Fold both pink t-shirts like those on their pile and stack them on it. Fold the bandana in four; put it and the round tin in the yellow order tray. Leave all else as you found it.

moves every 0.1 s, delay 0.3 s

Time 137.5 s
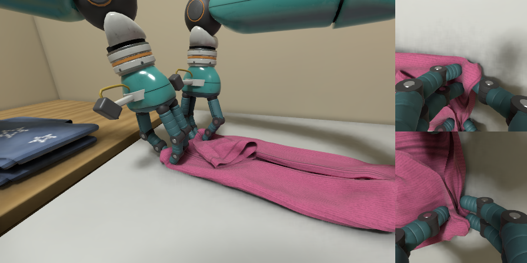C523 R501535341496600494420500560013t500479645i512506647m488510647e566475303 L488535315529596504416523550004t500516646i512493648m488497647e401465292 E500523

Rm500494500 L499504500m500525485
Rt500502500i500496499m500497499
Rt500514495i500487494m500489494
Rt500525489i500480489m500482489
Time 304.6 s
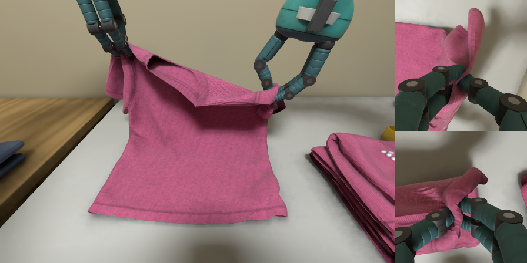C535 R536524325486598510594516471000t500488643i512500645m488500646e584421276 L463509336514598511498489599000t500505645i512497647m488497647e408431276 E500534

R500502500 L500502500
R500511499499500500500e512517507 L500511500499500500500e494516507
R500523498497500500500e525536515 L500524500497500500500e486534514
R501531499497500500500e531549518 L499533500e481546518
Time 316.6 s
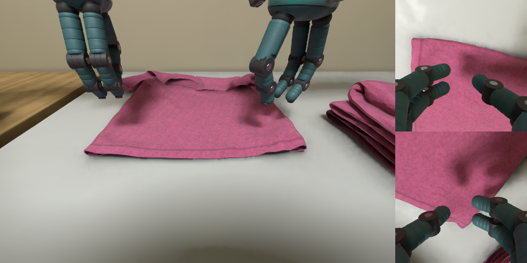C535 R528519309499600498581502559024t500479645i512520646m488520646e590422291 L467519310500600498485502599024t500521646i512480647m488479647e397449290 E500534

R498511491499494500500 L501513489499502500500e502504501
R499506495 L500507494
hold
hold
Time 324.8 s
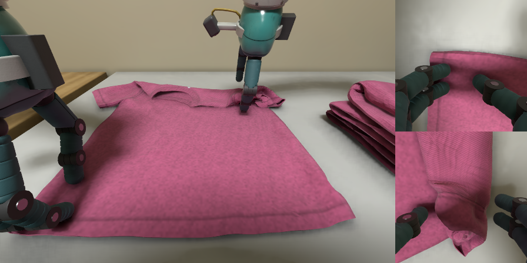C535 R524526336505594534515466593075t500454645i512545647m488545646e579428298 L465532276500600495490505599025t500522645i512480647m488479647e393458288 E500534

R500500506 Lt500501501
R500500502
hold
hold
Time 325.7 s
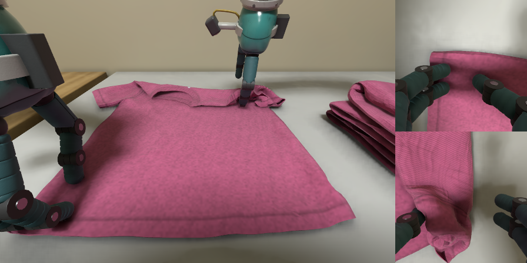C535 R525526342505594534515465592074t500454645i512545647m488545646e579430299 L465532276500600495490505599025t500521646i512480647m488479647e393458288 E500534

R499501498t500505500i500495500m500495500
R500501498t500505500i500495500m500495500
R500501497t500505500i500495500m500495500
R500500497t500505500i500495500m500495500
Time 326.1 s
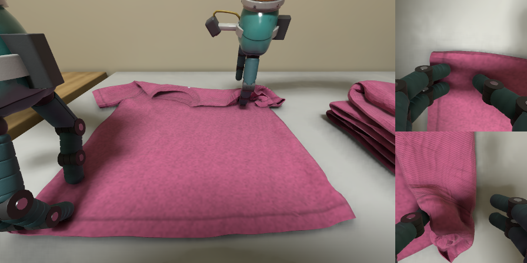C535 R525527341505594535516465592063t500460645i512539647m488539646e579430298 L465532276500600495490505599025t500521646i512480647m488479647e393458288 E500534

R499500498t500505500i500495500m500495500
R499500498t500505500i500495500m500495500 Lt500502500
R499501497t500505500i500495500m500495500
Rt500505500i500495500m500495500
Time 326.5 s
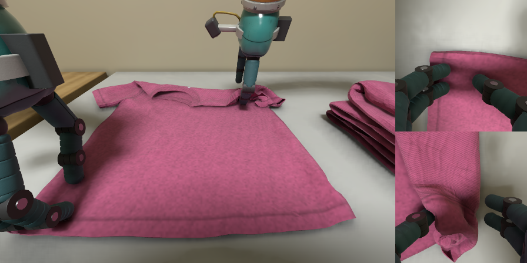C535 R525527340505594535516465592051t500466645i512534647m488533647e579430298 L465532276500600495490505599025t500521646i512480647m488479647e393458288 E500534

R500501498t500505500i500495500m500495500
R499501497t500505500i500495500m500495500
R499500497t500505500i500495500m500495500
R499500497t500505500i500495500m500495500 Lt500501501
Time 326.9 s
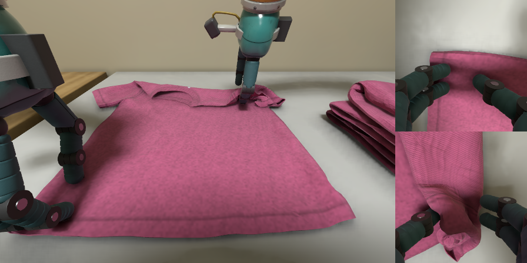C535 R524527339505594535516465592040t500471646i512528647m488528647e579430298 L465532276500600495490505599025t500522645i512480647m488479647e393458288 E500534

R500500498t500505500i500495500m500495500
R500501498t500505500i500495500m500495500
R500501498t500505500i500495500m500495500
R499501497t500505500i500495500m500495500
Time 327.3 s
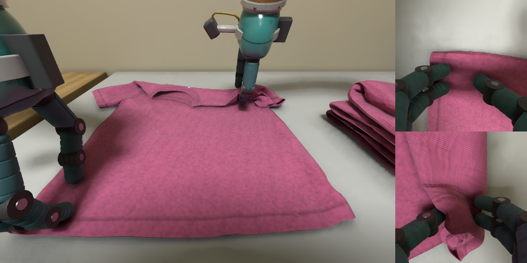C535 R524527338505594535516465592028t500477645i512522647m488522647e579430298 L465532276500600495490505599025t500522645i512480647m488479647e393458288 E500534

R499500497t500505500i500495500m500495500
R499500497t500505500i500495500m500495500
R500501498t500505500i500495500m500495500
R500501498t500505500i500495500m500495500e497498500
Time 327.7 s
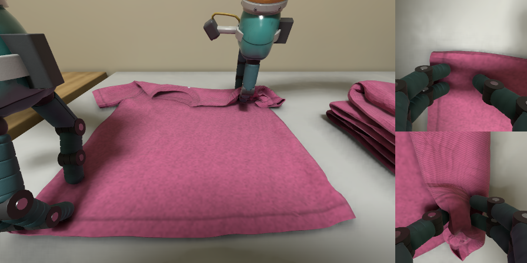C535 R524527337505594535516465592016t500483645i512517647m488517647e579430298 L465532276500600495490505599025t500522646i512480647m488479647e393458288 E500534

R500501498t500505500i500495500m500495500
Rt500505500i500495500m500495500
Rt500505500i500495500m500494500
Rt500505500i500494500m500494500
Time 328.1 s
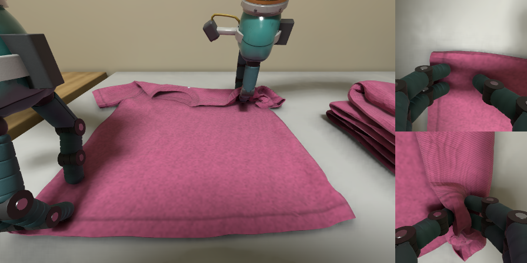C535 R524528336505594535516465592005t500489645i512511647m488511647e579430298 L465532276500600495490505599025t500522646i512480647m488479647e393458288 E500534

Rt500506499i500494499m500493499
Rt500503499i500495499m500495499
Rt500515493i500489495m500487494
Rt500525485i500480490m500479489
Rt500533478i500474485m500473484
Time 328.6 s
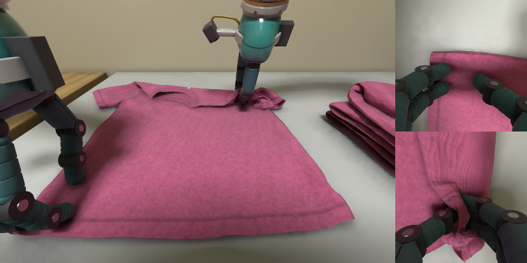C535 R524528335505594535516465592000t500492647i512506648m488507648e578430298 L465533276500600495490505599025t500522646i512480647m488479647e393459288 E500534

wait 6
R500497500499500500500
R500494501498500500500
R500491503497501500500
R501490504496502500500
R502488505495502500500
R502488507494502500500
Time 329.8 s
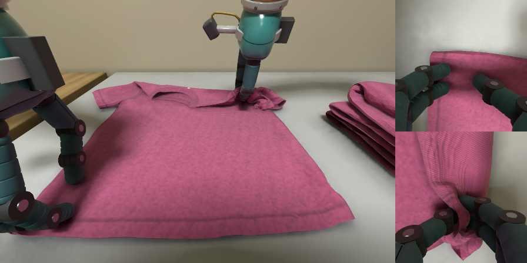C535 R524527336505594533516466593000t500494646i512505647m488506648e579429298 L465533276500600495490505599025t500522646i512480647m488479647e393459288 E500534

R502489510494503500500
R503490514494503500500
R503491516494503501500 Lt500502500
R504494518493503501500e496505503
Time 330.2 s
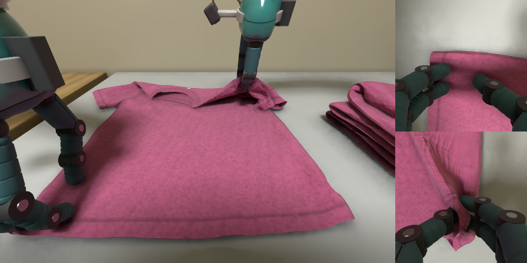C535 R524522338506596526518473595000t500494646i512505647m488506648e580428297 L465533276500600495490505599025t500522646i512480647m488479647e393459288 E500534

R504497518493502500500t500531479
R503501518494502500500 Lt500501500
R503505518494503500500
R504507517494503500500
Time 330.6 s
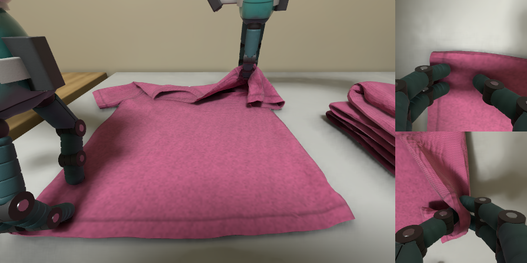C535 R526518344506598516523483596000t500494646i512505647m488506648e579429298 L465533276500600495490505599025t500522645i512480647m488479647e393459288 E500534

R504508517494503500500
R503509516494503500500 Lt500501501
R503510514495502500500
R503510512495502500500
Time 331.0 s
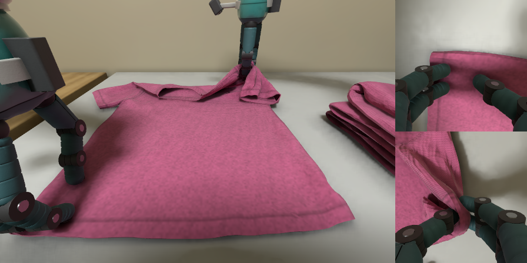C535 R528520352506600506527492596000t500494646i512505647m488506648e575435301 L465533276500600495490505599025t500522645i512480647m488479647e393459288 E500534

R503510511495502500500
R502509509496502500500
R501507506497502500500
R501506504498501500500
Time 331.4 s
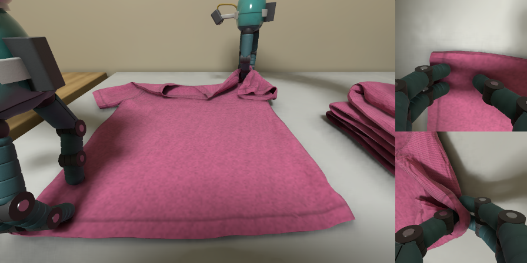C535 R529524357506600497531501595000t500494646i512505647m488506648e570443304 L465533276500600495490505599025t500522645i512480647m488479647e393459288 E500534

hold
hold
hold
hold
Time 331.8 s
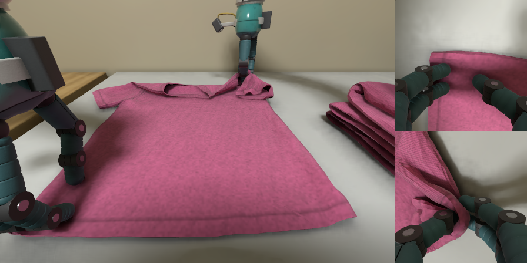C535 R530527360506599492533506594000t500494646i512505647m488506648e565449305 L465533276500600495490505599025t500522645i512480647m488479647e393459288 E500534

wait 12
L500496501t500508501i500493500m500494500e497515497
L501492502t500516500i500487500m500488500e494536493
L500491502501500500500t500513500e495556489
L499487505502500500500t500506499e498542491
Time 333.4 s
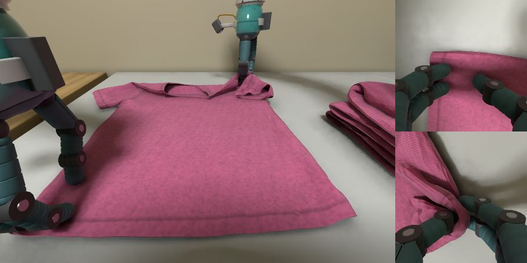C535 R530527360506599492533506594000t500494646i512505647m488506648e565449305 L465533276500600495490505599025t500522645i512480647m488479647e393459288 E500534

R500501500 L499483508503501499500
L502480516504502499500
L505481523504501500500t500499500m500499500
L509482530504501500500
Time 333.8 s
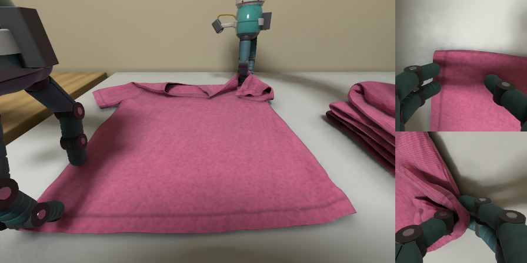C535 R530527360506599492533506594000t500494646i512505647m488506648e565449305 L465528277500600496490504599050t500535646i512468647m488469647e391476284 E500534

L513483536505502499500
L517485540505502499500
L519488542505502499500
L519492543506502499500
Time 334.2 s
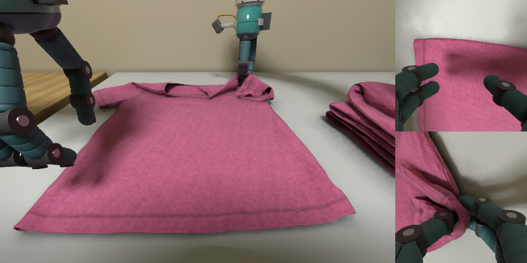C535 R530527360506599492533506594000t500494646i512505647m488506648e565449305 L467520287501600502492498600050t500534645i512467647m488467647e393472287 E500534

L518495541506502499500
L518500539506502499500
L519505537506502499500
L520511537506502499500
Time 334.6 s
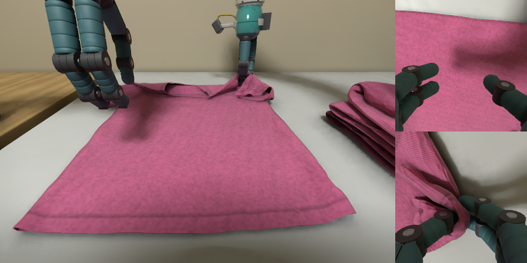C535 R530527360506599492533506594000t500494646i512505647m488506648e565449305 L475515305503600509496491599050t500534645i512467647m488467647e401469292 E500534

L519515536505501499500
L517517535505501499500
L513519533506502499500
L508518529506502499500
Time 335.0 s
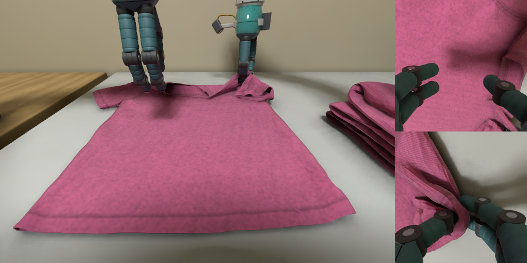C535 R530527360506599492533506594000t500494646i512505647m488506648e565449305 L483517323504598517499483599050t500534645i512467647m488467647e409470296 E500534

L504517524504501499500
L502514519503501500500
L501512514503501500500
L501507508
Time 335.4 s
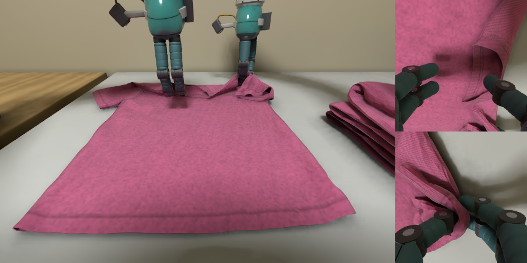C535 R530527360506599492533506594000t500494646i512505647m488506648e565449305 L489525337506597524501476597050t500534645i512467647m488467647e416474298 E500534

hold
hold
L499500502
L499500505
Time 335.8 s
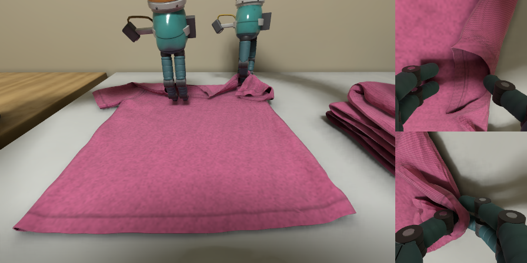C535 R530527360506599492533506594000t500494646i512505647m488506648e565449305 L489530344506596527502473596050t500534645i512467647m488467647e418476298 E500534

L499500507
L500500508
L499500510
L499500513
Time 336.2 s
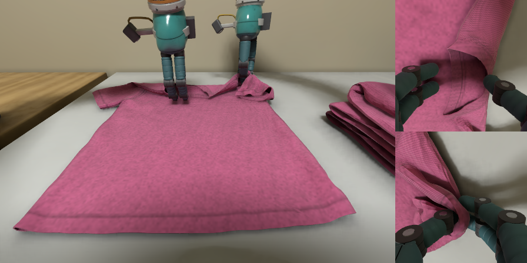C535 R530527360506599492533506594000t500494646i512505647m488506648e565449305 L489530345506596527502473596050t500534645i512467647m488467647e418476299 E500534

L499500515
L499499515
L499499516
L499500517
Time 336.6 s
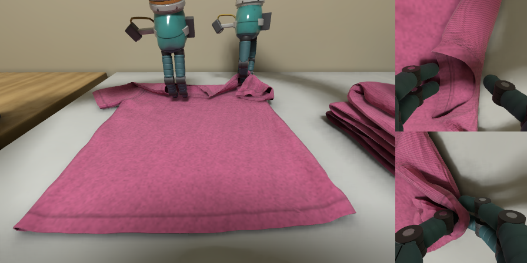C535 R530527360506599492533506594000t500494646i512505647m488506648e565449305 L489530349506596527502473596050t500534645i512467647m488467647e420476299 E500534

L499500517
L499500517
L499499517
L499499517
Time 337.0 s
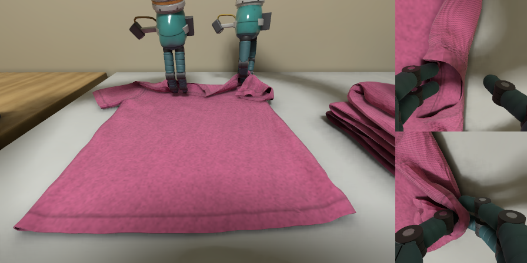C535 R530527360506599492533506594000t500494646i512505647m488506648e565449305 L488529357506596527502473596050t500534645i512467647m488467647e423475300 E500534

L500499516
L500499516
L500499517
L500499517
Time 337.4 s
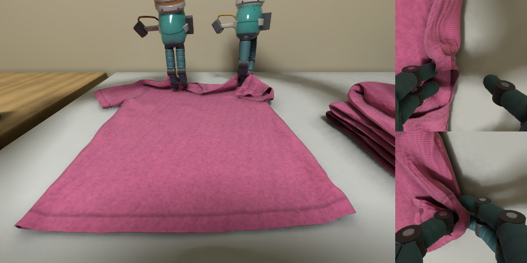C535 R530527360506599492533506594000t500494646i512505647m488506648e565449305 L488529364506596527502473596050t500534645i512467647m488467647e427474301 E500534

L500499516
L500500516
L500500517
L500500516
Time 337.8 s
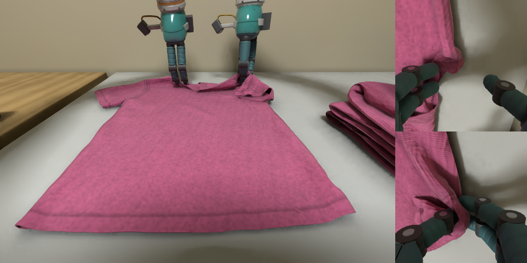C535 R530527360506599492533506594000t500494646i512505647m488506648e565449305 L488529371506596527502473596050t500534645i512467647m488467647e432473302 E500534

L501500515
L502500514
L501500511
L501500509
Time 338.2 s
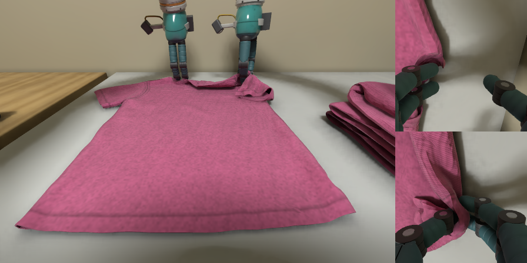C535 R530527360506599492533506594000t500494646i512505647m488506648e565449305 L487529379506596527502472596050t500534645i512467647m488467647e439471303 E500534

L501500507
L501500505
L500500503
hold
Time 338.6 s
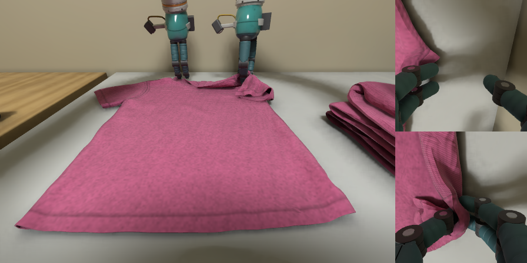C535 R530527360506599492533506594000t500494646i512505647m488506648e565449305 L488529384506596528502472596050t500534645i512467647m488467647e447469303 E500534

hold
L500494499499500499500t500496500i500504500m500504500
L499488498t500496499i500503499m500503499
L498483495498500500500t500486497i500511498m500511498
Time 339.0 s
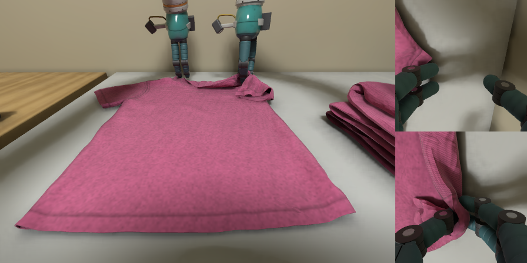C535 R530527360506599492533506594000t500494646i512505647m488506648e565449305 L488529385506596528501472596050t500534645i512467647m488467647e450469303 E500534

L496482492497500500500t500497500i500503500m500503500
L493485488497499499500t500488497i500510498m500510498
L489490483496499499500t500505502i500498501m500498501
L484494477495500499500m500497501
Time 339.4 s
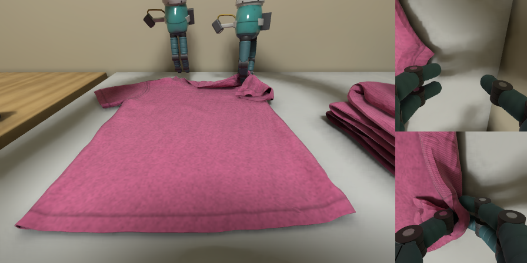C535 R530527360506599492533506594000t500494646i512505647m488506648e565449305 L488524384507596526501474596040t500528644i512471646m488471646e448467303 E500534

L482494472496500499500t500507502
L480496469496500499500
L481497469495500499500
L482500469495500499500
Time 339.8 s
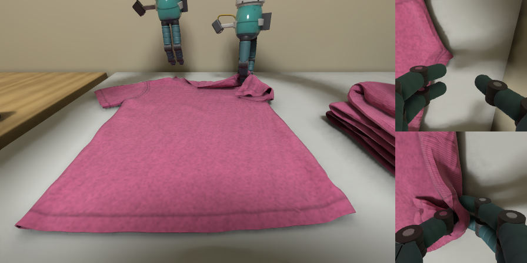C535 R530527360506599492533506594000t500494646i512505647m488506648e565449305 L483519377508597521500479598035t500526645i512475646m488474646e436466304 E500534

L484502470495500499500
L485506469495499499500
L486510469495499500500
L489514471495500500500
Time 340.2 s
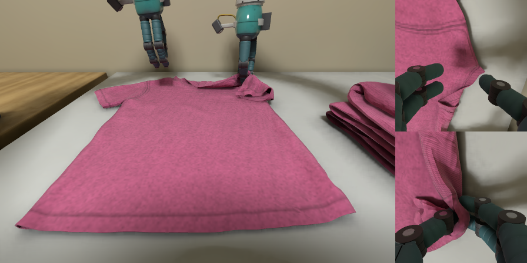C535 R530527360506599492533506594000t500494646i512505647m488506648e565449305 L475518363509598516500484599039t500529646i512473647m488472647e419468300 E500534

L493516476496500499500
L496518483496500499500
L499518489496500499500
L500516494
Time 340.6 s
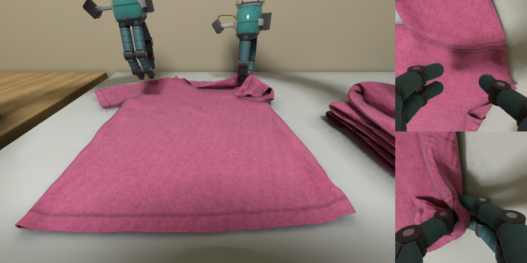C535 R530527360506599492533506594000t500494646i512505647m488506648e565449305 L470522349510599509499491600039t500529646i512473647m488472647e408471296 E500534

L500513497498500500500
L500508498
hold
hold
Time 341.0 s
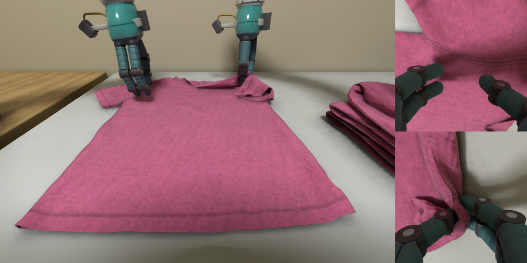C535 R530527360506599492533506594000t500494646i512505647m488506648e565449305 L469529343511599505499495600039t500529646i512473647m488472647e405475293 E500534

hold
L500500501
L500501501
L500502500
L500502500
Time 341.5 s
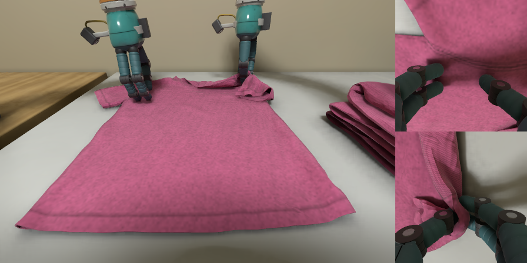C535 R530527360506599492533506594000t500494646i512505647m488506648e565449305 L469531343511599503499497600039t500529646i512473647m488472647e406476293 E500534

L500502500
L501502500
L501502500
L500502500
